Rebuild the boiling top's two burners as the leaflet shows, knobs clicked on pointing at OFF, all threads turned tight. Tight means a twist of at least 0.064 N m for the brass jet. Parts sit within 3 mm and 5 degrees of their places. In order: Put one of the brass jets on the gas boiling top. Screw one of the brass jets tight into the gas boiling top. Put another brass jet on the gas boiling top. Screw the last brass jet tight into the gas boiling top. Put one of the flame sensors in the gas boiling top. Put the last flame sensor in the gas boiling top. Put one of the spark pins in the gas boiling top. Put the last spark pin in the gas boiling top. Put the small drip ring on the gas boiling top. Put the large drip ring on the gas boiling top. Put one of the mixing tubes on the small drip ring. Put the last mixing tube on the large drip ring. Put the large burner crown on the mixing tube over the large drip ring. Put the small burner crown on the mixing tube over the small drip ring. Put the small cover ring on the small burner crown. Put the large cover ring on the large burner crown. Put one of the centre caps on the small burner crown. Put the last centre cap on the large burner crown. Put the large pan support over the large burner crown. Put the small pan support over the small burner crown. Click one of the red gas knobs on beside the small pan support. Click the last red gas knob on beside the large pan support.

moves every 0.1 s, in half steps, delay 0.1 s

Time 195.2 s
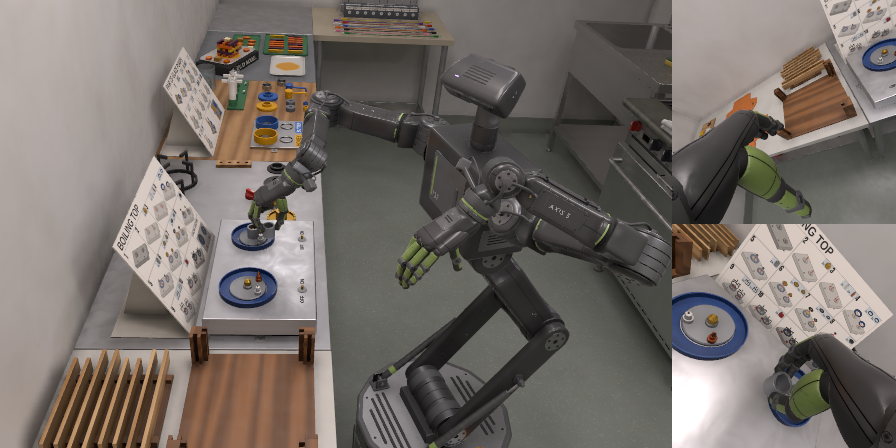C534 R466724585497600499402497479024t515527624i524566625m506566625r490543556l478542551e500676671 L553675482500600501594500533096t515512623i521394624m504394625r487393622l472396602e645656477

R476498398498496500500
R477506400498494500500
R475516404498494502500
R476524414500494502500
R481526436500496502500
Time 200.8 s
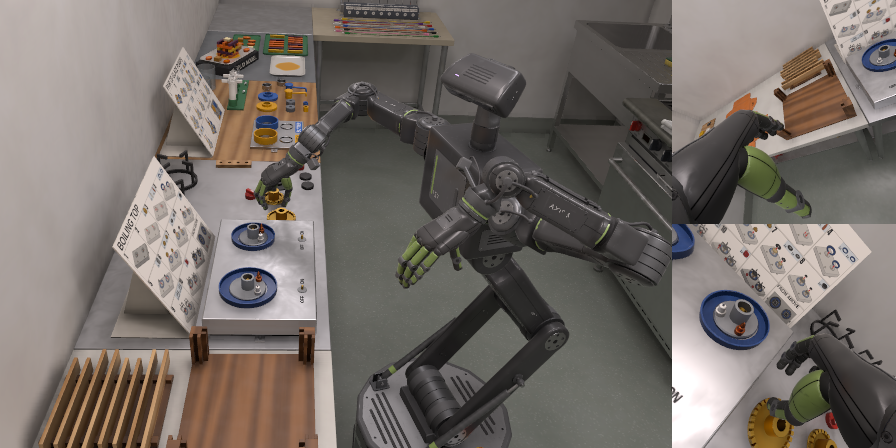C534 R467737638496600498404496473040t515519624i524574625m506574625r490540566l479539560e528683711 L553674482500600501594500533096t515512623i521394624m504394625r487393622l472396602e645656477

R515540565
R509530541
R502516520
hold
hold
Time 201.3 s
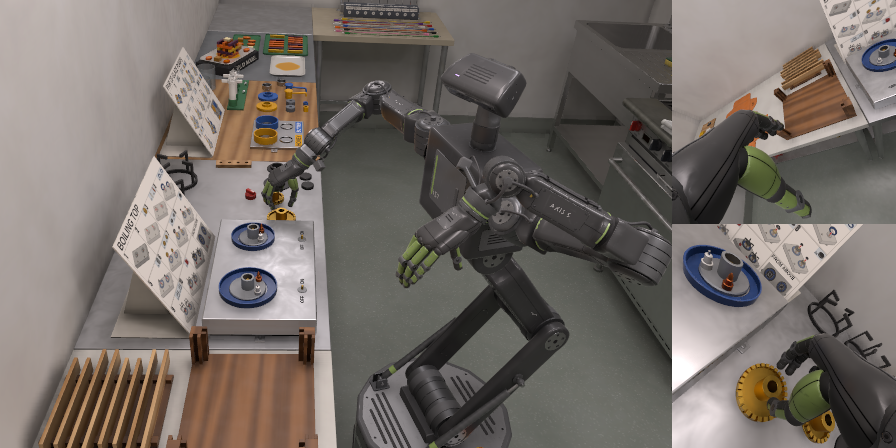C534 R470746651496600498404496473040t515519624i524574625m506574625r490540566l479539560e541684719 L553674482500600501594500533096t515512623i521394624m504394625r487393622l472396602e645656477

hold
hold
hold
R500498498
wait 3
R500512498
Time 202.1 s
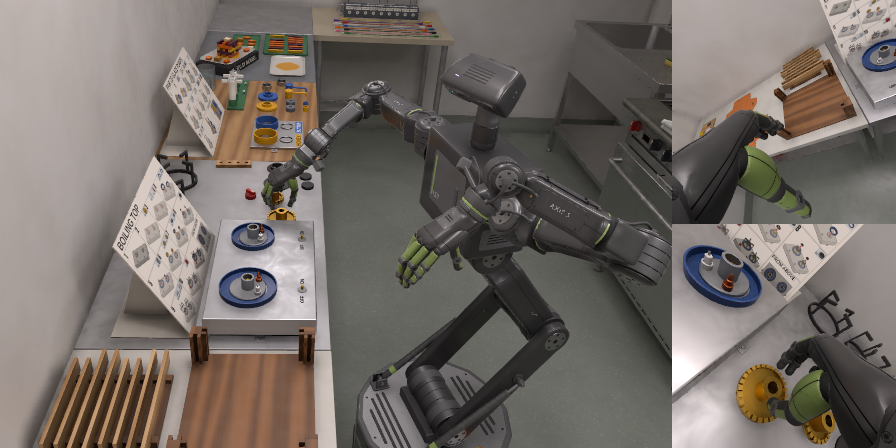C534 R469745651497600499404496473040t515519624i524574625m506574625r490540566l479539560e541684718 L553674482500600501594500533096t515512623i521394624m504394625r487393622l472396602e645656477

R500524498
R500526500
R500524500t500505500i500495500m501495500
R502516500502500500500
R502508500t500505500i500495500m500495500
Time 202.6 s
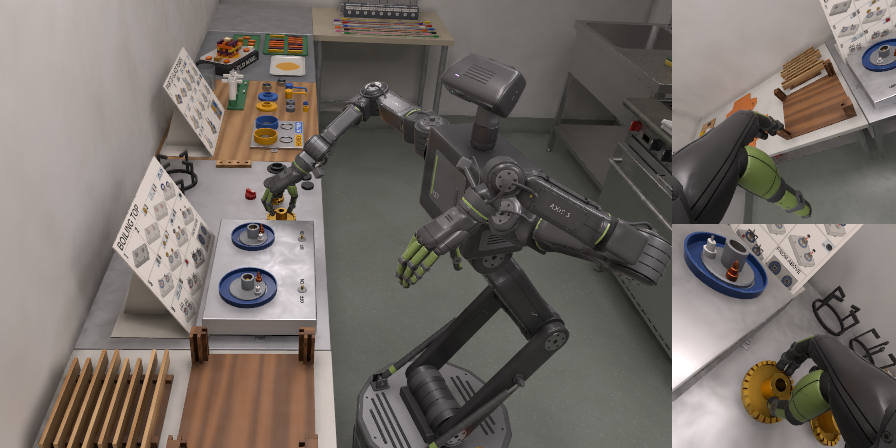C534 R469751651497600499404497473035t515522624i524572625m506571625r490540566l479539560e539685718 L553674482500600501594500533096t515512623i521394624m504394625r487393622l472396602e645656477

Rt500499500i500495500m500495500
Ri500495500m500495500
Ri500495500m500495500
Rt500502500i500499500m500499500
Rt501508499i500498499m500497499r500500499l500501499
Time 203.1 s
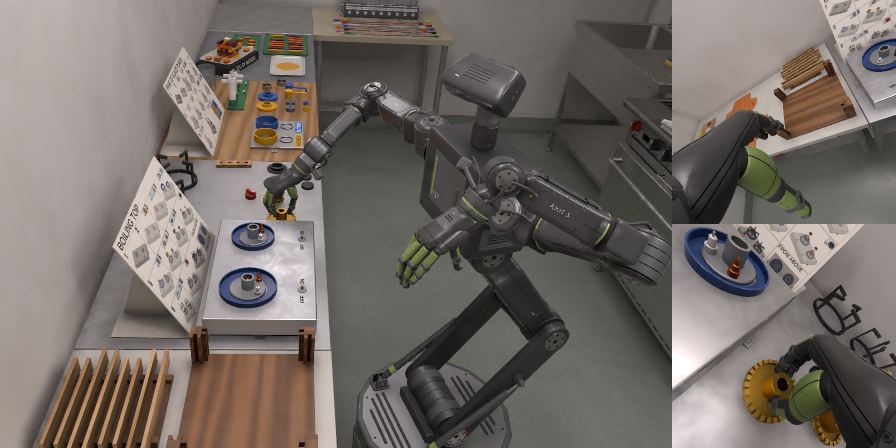C534 R469752651497600499404497473029t515521625i524565626m507565626r490540566l479539560e539685717 L553674482500600501594500533096t515512623i521394624m504394625r487393622l472396602e645656477

Rt501515497i499496498m500495497r500500497l501500497
R500498500t501517496i499493498m499493497l501500497
Rr500500497l501501497
R500492500t501517496i499491498m499492497r500500497l501501497
R500482500m500492497r500500497
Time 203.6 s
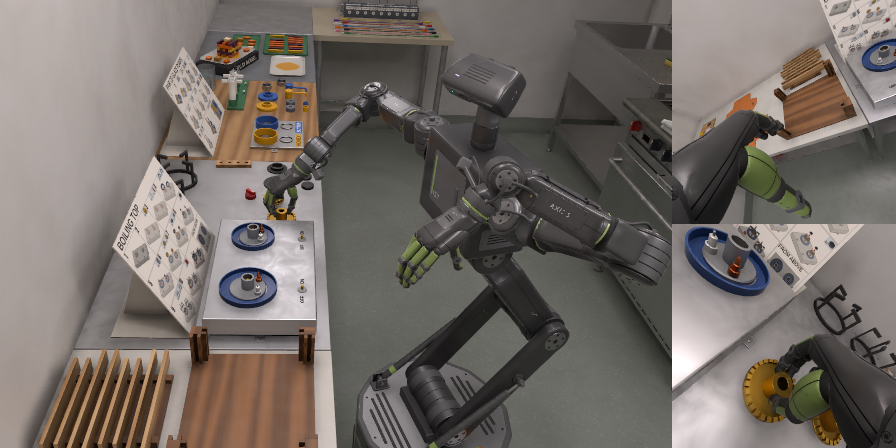C534 R470752651497600499404497473026t515524624i524565625m506565625r490540562l479540556e539685717 L553674482500600501594500533096t515512623i521394624m504394625r487393622l472396602e645656477

R500466498t502517495r500500497l500500498
R499452494t502520495i498490497m500491497r500501497l500500498
R500434480t502521494i498489496m500490496l500500498
R500422460500498500500r500501498l500501498
R497422434
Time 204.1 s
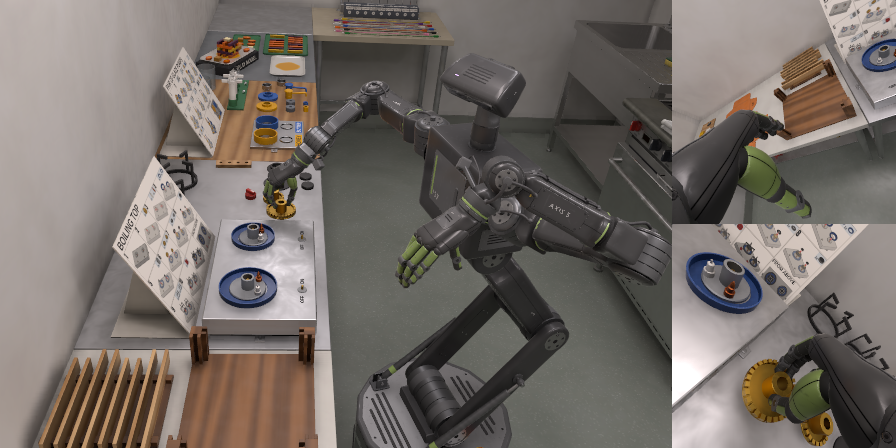C534 R469741648497600499404497473025t515525624i524565625m506564625r490541558l479540552e539684718 L553674482500600500594500533096t515512623i521394624m504394625r487393622l472396602e645656477

R496436414e433484457 Le500500500
R495448402500498500500r499501499l500501499e424480446
R495458398e420482434
R495468398500498500500e424486428
R496472394500496500500r500502499e427484422
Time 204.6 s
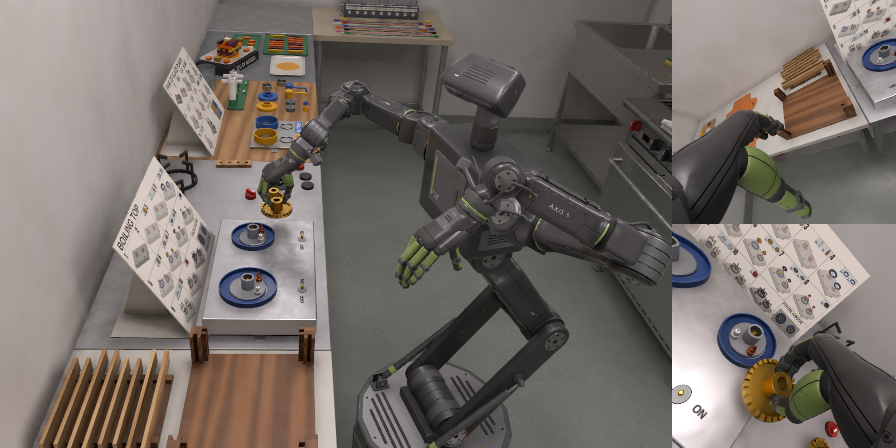C534 R468727624497600499404497471025t515525624i524565625m506564625r490542556l478542551e522680706 L553674482500600501594500533096t515512623i521394624m504394625r487393622l472396602e645656477

R494476394e432484413
R494480394500498500500e437486406
R494482394500498502500e445490402
R492484394498496502500e455490402
R490486394e463488402
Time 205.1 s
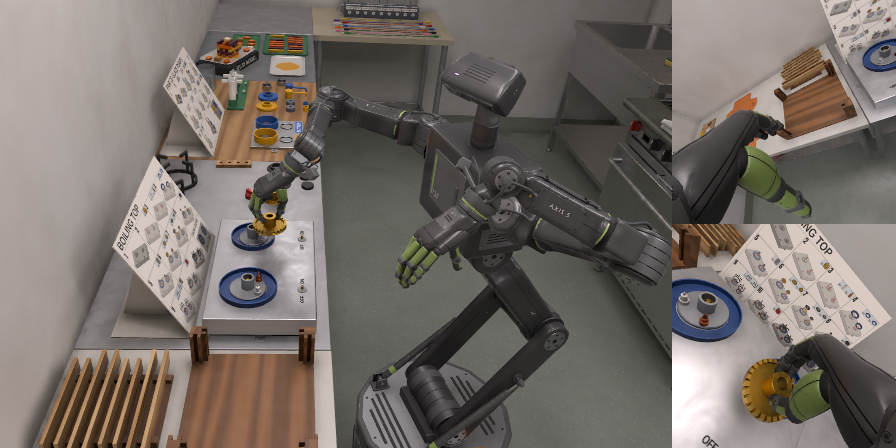C534 R466723595497600500405497468025t515525624i524565625m506564625r490543555l478542551e504676682 L553675482500600501594500533096t515512623i521394624m504394625r487393622l472396602e645656476

R490484394
R488486395500498500500
R484490397500496500500
R479494400
R477504406498498502500
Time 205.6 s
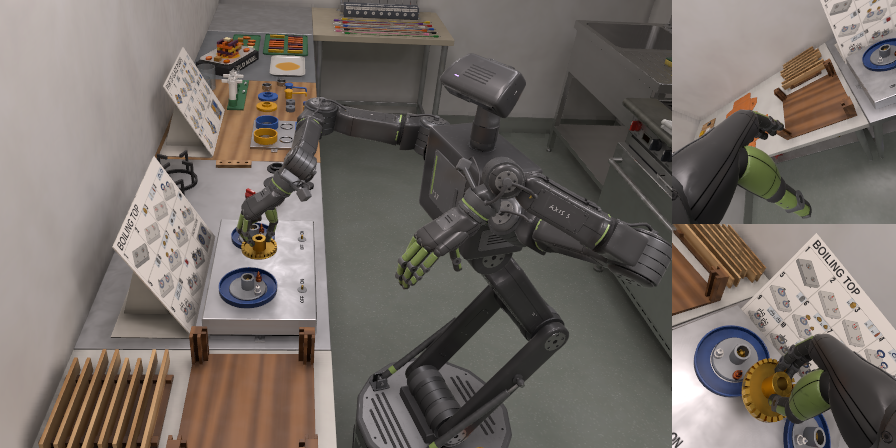C534 R462721565498600500406498466025t515525624i524565625m506564625r490543555l478542551e497674654 L553675482500600501594500533096t515512623i521394624m504394625r487393622l472396602e645656477

R479510424
R484514445
R489510471
hold
hold
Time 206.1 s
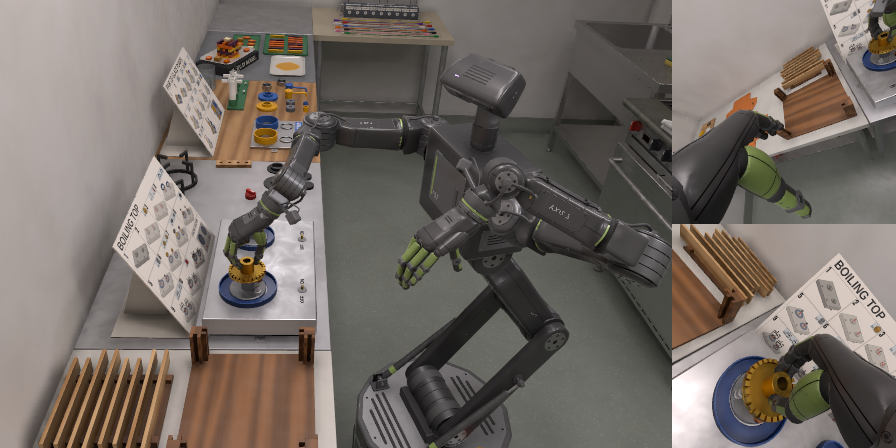C534 R457725549497600499406497465025t515525624i524565625m506564625r490543555l478542551e497676635 L553675482500600501594500533096t515512623i521394624m504394625r487393622l472396602e645656477

hold
hold
hold
hold
R502494504
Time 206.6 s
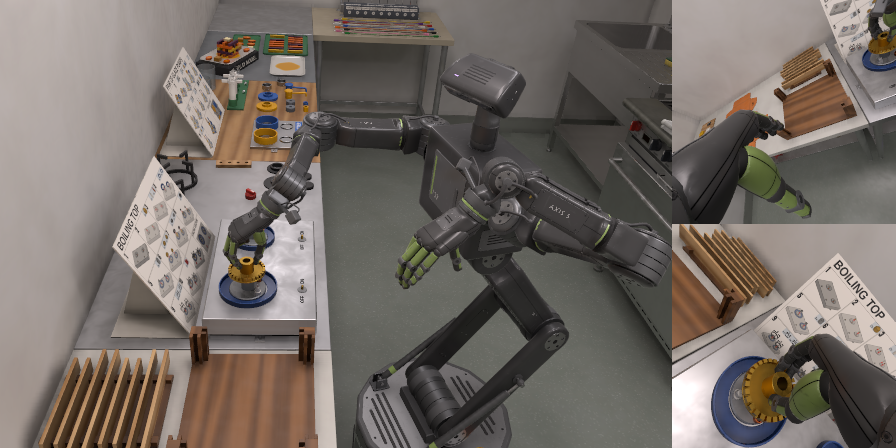C534 R457725549497600499406497465025t515525624i524565625m506564625r490543555l478542551e497677635 L553675482500600501594500533096t515512623i521394624m504394625r487393622l472396602e645656477

hold
Rt501521494m500491497
hold
hold
R502498504502500502500
R502504504504500502500
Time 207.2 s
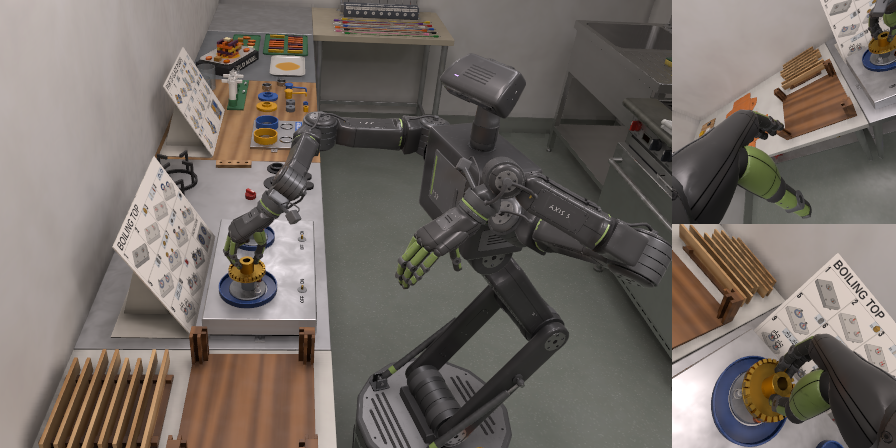C534 R457724549497600499406497465025t514525624i524565625m506564625r490543555l478542551e497677635 L553675482500600501594500533096t515512623i521394624m504394625r487393622l472396602e645656477

R502506502
R502506502
hold
R502498504
hold
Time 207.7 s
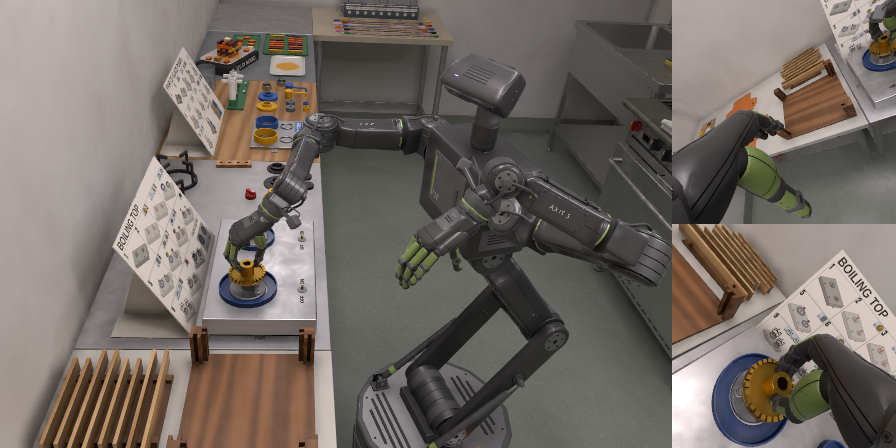C534 R457727550496600501406497465025t514525624i524565625m506564625r490543555l478542551e497677634 L553675482500600501594500533096t515512623i521394624m504394625r487393622l472396602e645656477

hold
R502498502
R500506502t501516496i499492498m500493497
R500506502t500505499i500497499m500498499
R502502504t500499500i500501500m500501500
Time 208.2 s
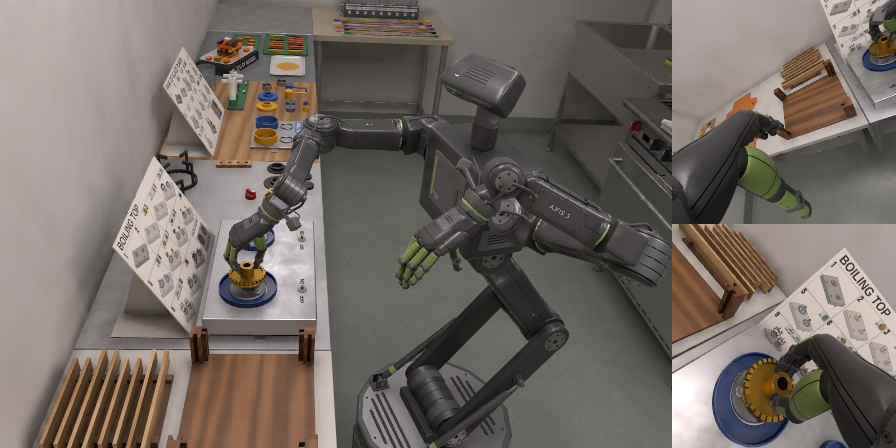C534 R457728550496600501406497465025t514524624i524565625m506564625r490543555l478542551e497678634 L553675482500600501594500533096t515512623i521394624m504394625r487393622l472396602e645656477

Rt500497500i500503500m500503500
Rt500496500i500505500m500505500
Rt501494500i500508500m500510500r500498504l500498504
Rt501497500m500507500l500499503
Rt501500500r500498507l501498505
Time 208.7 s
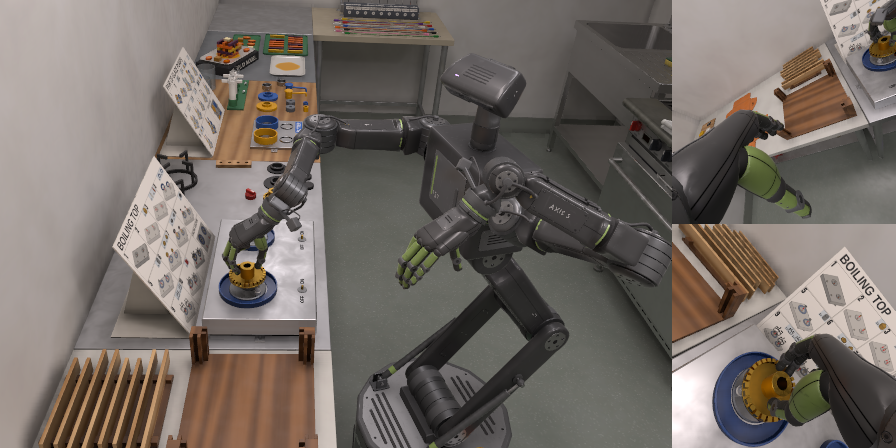C534 R457729550496600501406497465039t515518624i524572625m506573625r490542558l478540553e497678634 L553675482500600501594500533096t515512623i521394624m504394625r487393622l472396602e645656477

R500494502r500499504
R500480502r500500504l500500502
R501468506r500500502l500500502
R497474525500508500500r500500502
R491488547500516500500r500500502l501499502
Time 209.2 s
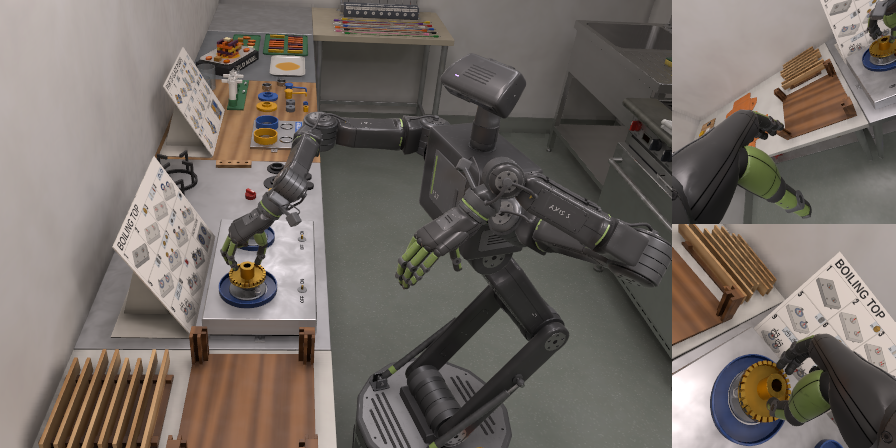C534 R457725550496600501406497466040t515519624i524574625m506575625r490541564l478539557e497677635 L553675482500600501594500533096t515512623i521394624m504394625r487393622l472396602e645656477

R486498574498518500500l500500502
R483504597498518500500
R486506608500518500500r500499501l500500501
R490506608500516500500
R492506606500516500500
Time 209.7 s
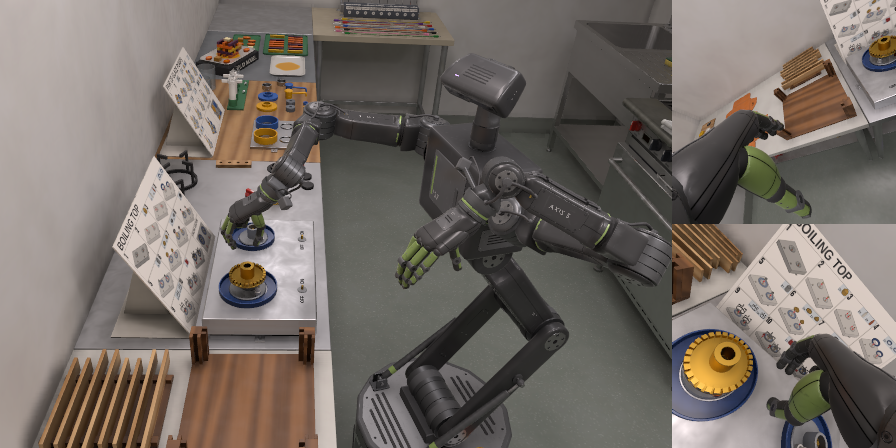C534 R453725573496600501402497482040t515519624i524574625m506575625r490540566l478539560e496676651 L553674482500600501594500533096t515512623i521394624m504394625r487393622l472396602e645656477

R494508605500516500500
R498508605500516498500
R500508607500516498500
R502508606500516500500
R502510606500516500500
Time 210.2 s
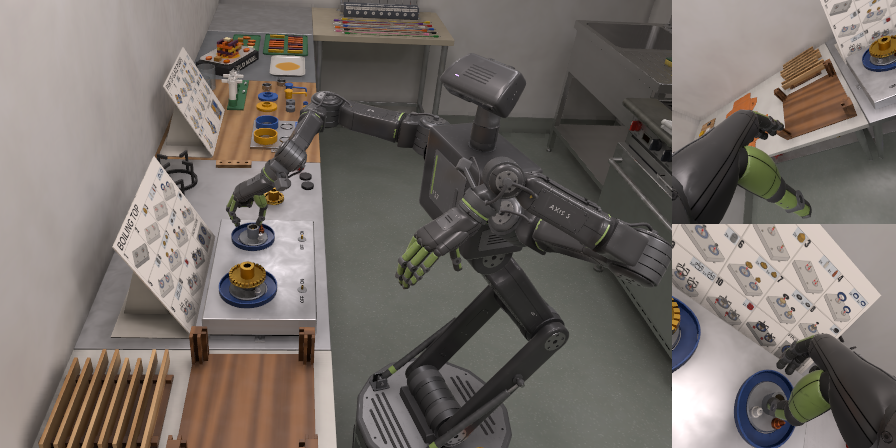C534 R452728601497600501400497497040t515519624i524574625m506575625r490540567l478539560e501677674 L553675482500600501594500533096t515512623i521394624m504394625r487393622l472396602e645656476

R506510604500516500500
R508510606500516500500
R510512606500516500500
R510514606500518500500
R512516605500518498500
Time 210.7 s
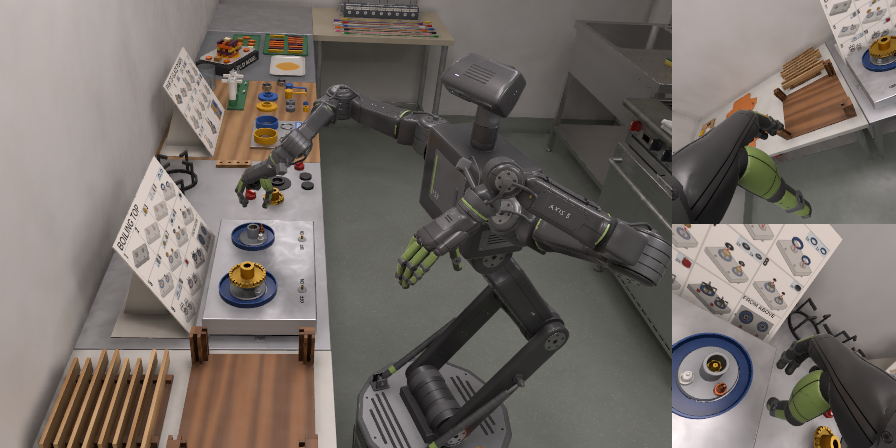C534 R453731629496600501401496512040t515519624i524574625m506575625r490540567l478539560e512680694 L553674482500600501594500533096t515512623i521394624m504394625r487393622l472396602e645656476

R514516603500518498500
R515516601500520500500
R516520603500520500500
R517524601500520500500
R517528601500522500500
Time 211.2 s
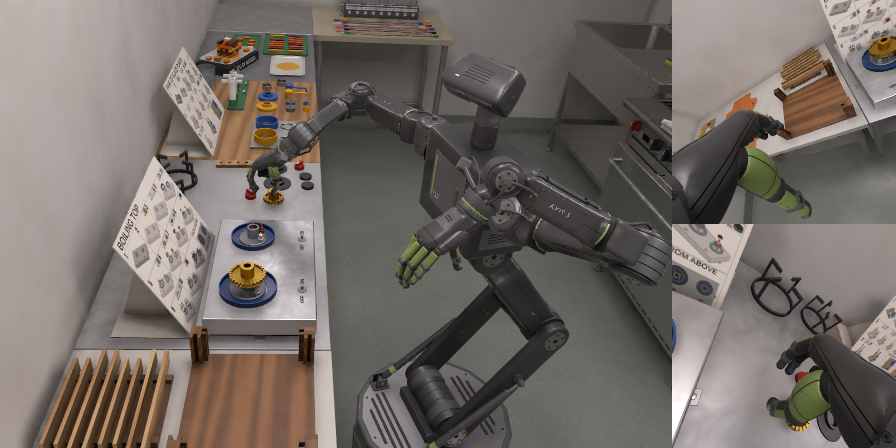C534 R457736657497600501405497530040t515519624i524574625m506575625r490540567l478539560e527682710 L553674482500600501594500533096t515512623i521394624m504394625r487393622l472396602e645656476

R515532595500524500500
R514534585500524500500
R509528565502518500500
R505520544502512500500
R502510520
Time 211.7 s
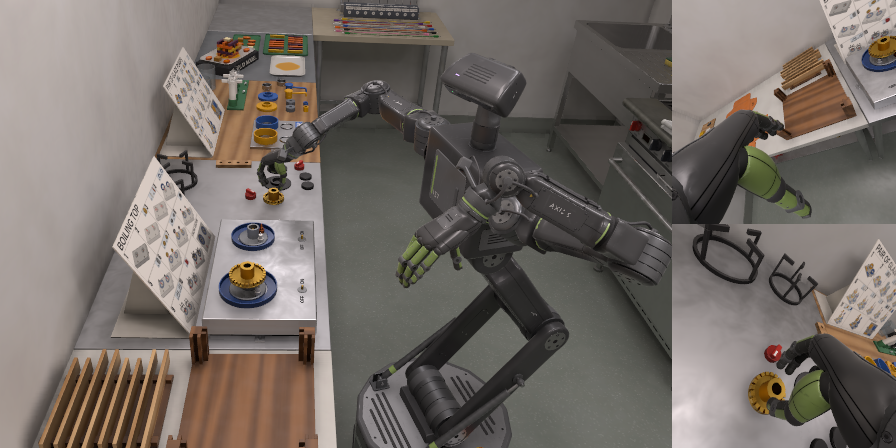C534 R461745679497600501412497547040t515519624i524574625m506575625r490540567l478539560e540683718 L553674482500600501594500533096t515512623i521394624m504394625r487393622l472396602e645656476

R501502506500502502500
hold
hold
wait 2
R500500498
R500500496
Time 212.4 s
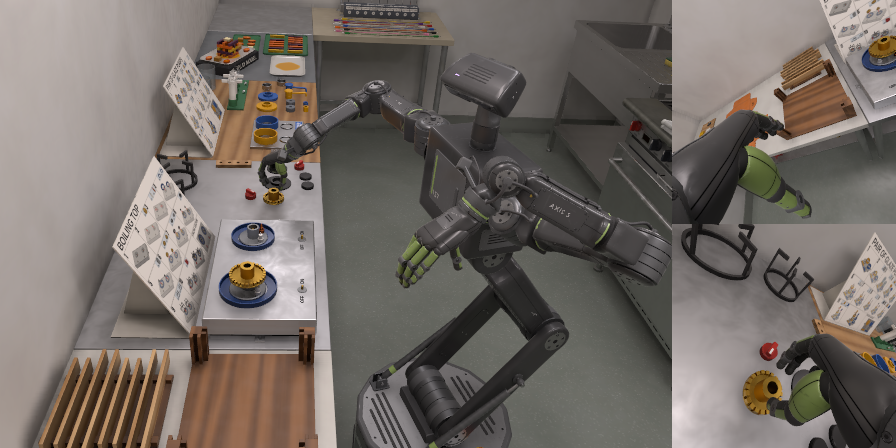C534 R461746681497600502413496549040t515519624i524574625m506575625r490540567l478539560e541683718 L553674482500600501594500533096t515512623i521394624m504394625r487393622l472396602e645656476

hold
hold
hold
R502510500
R502522500500502498500
R500526500
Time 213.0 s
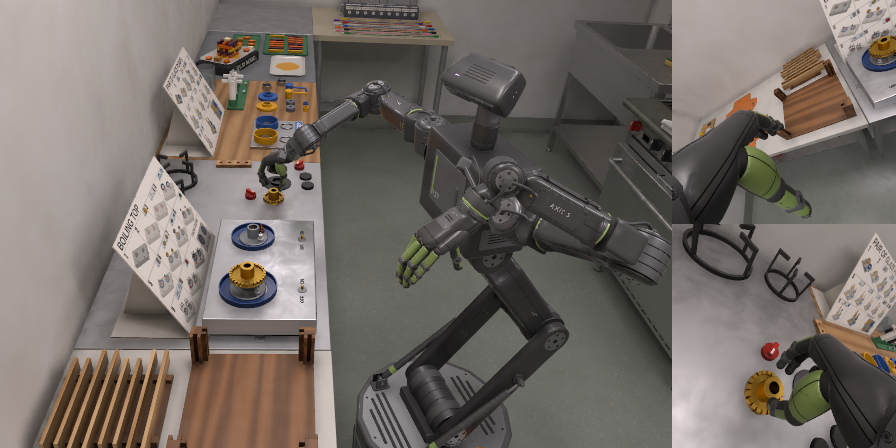C534 R461747680497600502413496549040t515519624i524574625m506575625r490540567l478539560e540684718 L553674482500600501594500533096t515512623i521394624m504394625r487393622l472396602e645656476

R500522500500500500500t500505500i500496500m500495500
R500514500
R500508500t500505500i500496500m500495500
Rt500499500i500496500m500495500
Ri500496500m500495500
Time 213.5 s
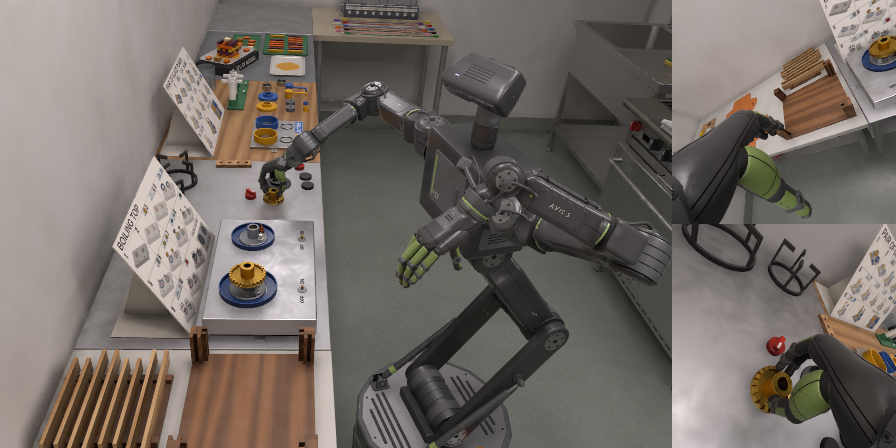C534 R461752680497600501413497550033t515523624i524570625m506570625r490540567l478539560e539684718 L553674482500600501594500533096t515512623i521394624m504394625r487393622l472396602e645656476

R500498500i500496500m500495500
Ri500496500m500499500
Ri500496500
Ri500498500
Rt500507499i499498499m500496498r500500499l501500499
Rt501511498i499496499m500494498r500500497l501500497
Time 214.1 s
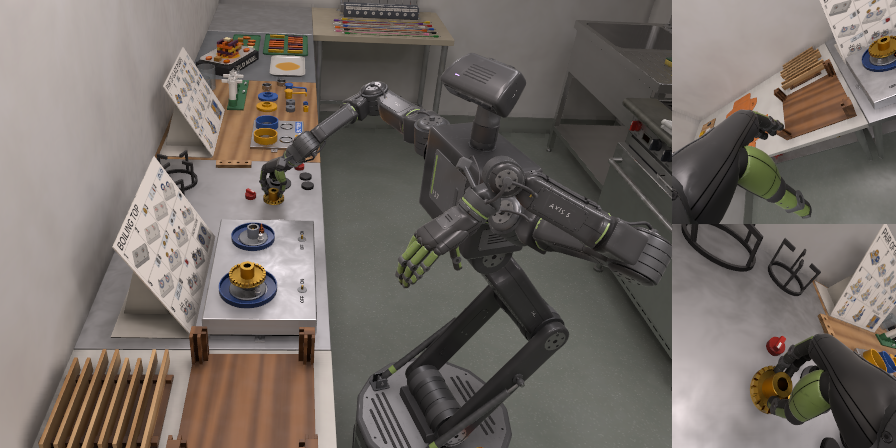C534 R461752681497600501413497550030t515521624i524565626m506566626r490540567l478539560e539684718 L553674482500600501594500533096t515512623i521394624m504394625r487393622l472396602e645656476

Rt501515497i499494498m500493497
Rt501515497i499493498m499492498r500500497l501500497
Rr500500497l501500497
Rr500500497
Rr500500497l500500498
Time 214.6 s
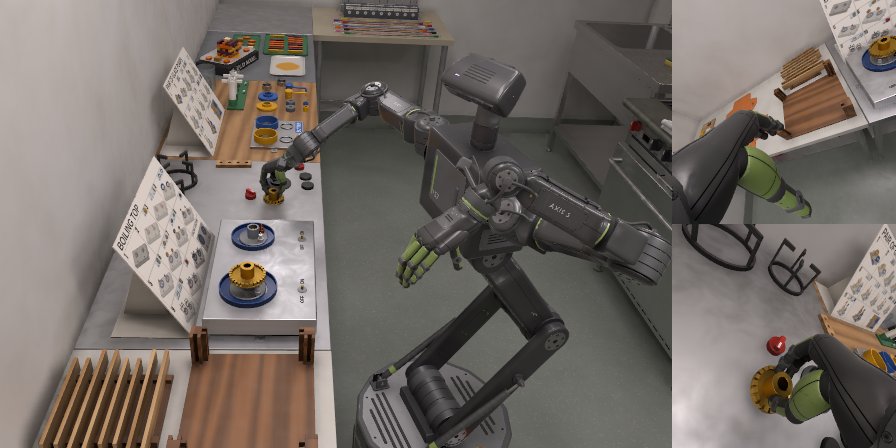C534 R461752680497600501413497549026t515524624i524564625m506564625r490540562l479539556e539684718 L553674482500600501594500533096t515512623i521394624m504394625r487393622l472396602e645656476

R500496500r500500497l500500498
R502488500
R502478498r500501498l500501498
R498474484t501517496i499492498m500492497
R494474466t501519495i498491497m500491496l500501499
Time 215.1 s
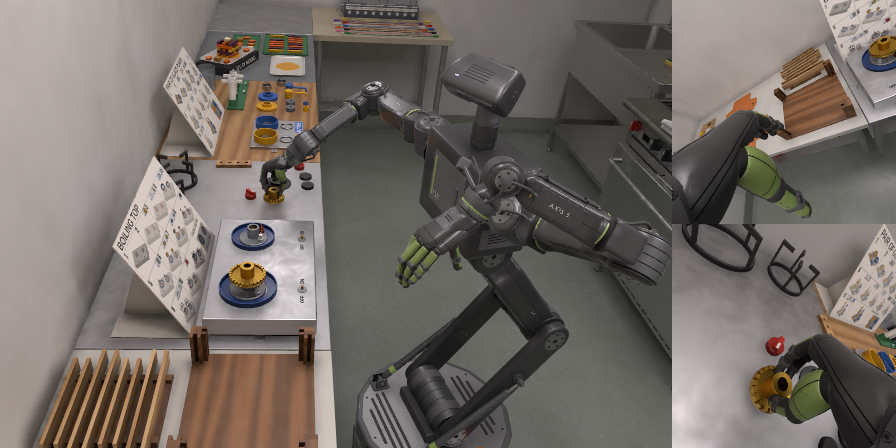C534 R461751680497600502413497549026t515523624i524564625m506564626r491540558l479539553e539684718 L553674482500600501594500533096t515512623i521394624m504394625r487393622l472396602e645656476

R492468443t502521494i498490497m500490496r499501499l500501499
R489462423e448492470 Le498500500
R488458413r500501499l500501499
R488454411r500501499
R490452409
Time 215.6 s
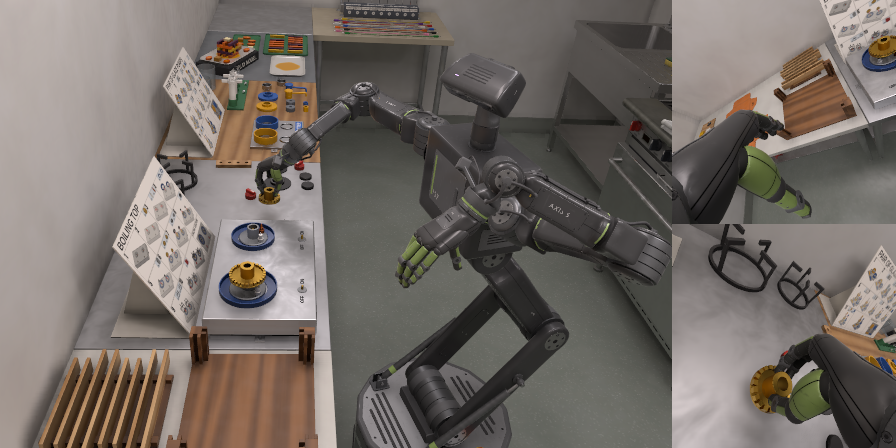C534 R458743665497600501413497550025t515524624i523564625m506564625r490541557l478541551e529683711 L553674482500600501594500533096t515512623i521394624m504394625r487393622l472396602e645656476

R492450408
R492448410t501520495r500502499
R494450410
R494450410
R496452410e451472425
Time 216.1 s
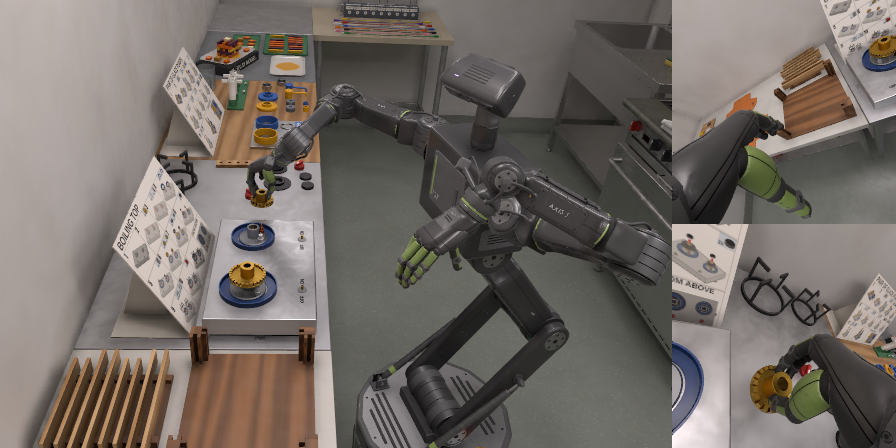C534 R456730640497600501413497550025t515524624i523564625m506564625r490543556l478541551e513680696 L553674482500600501594500533096t515512623i521394624m504394625r487393622l472396602e645656476

R496458408
R498466408
R498484410
R499498416
R499510438
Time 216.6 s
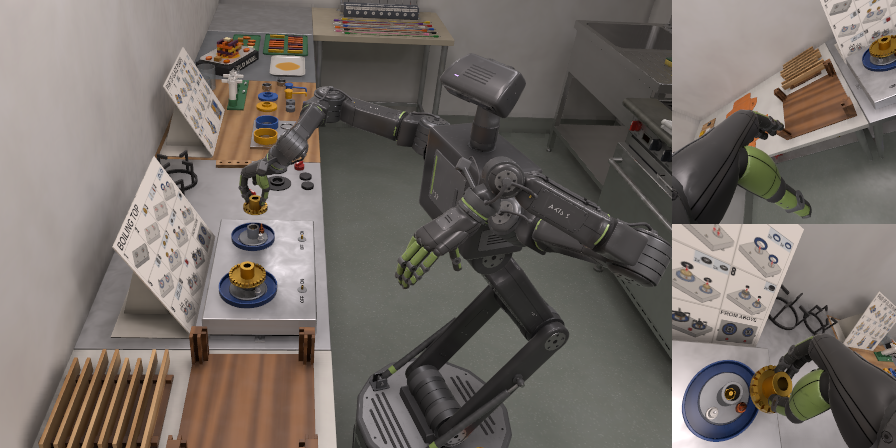C534 R454722615498600501413497550025t515524624i523564625m506564625r490543555l478541551e501675675 L553674482500600501594500533096t515512623i521394624m504394625r487393622l472396602e645656476

R500512460
R500508484
R502500498
hold
Rt500520494
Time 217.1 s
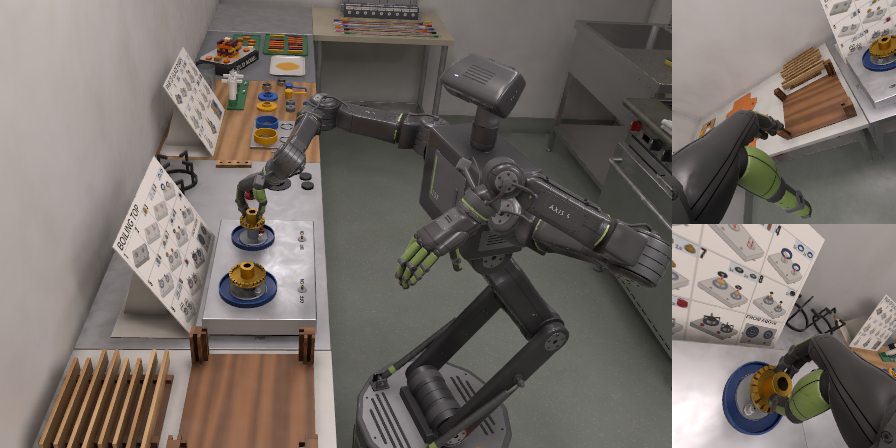C534 R454725604498600502413497550025t515524624i523564625m506564625r490543555l478541551e498676666 L553675482500600501594500533096t515512623i521394624m504394625r487393622l472396602e645656476

hold
hold
R500496504
R503496506
hold
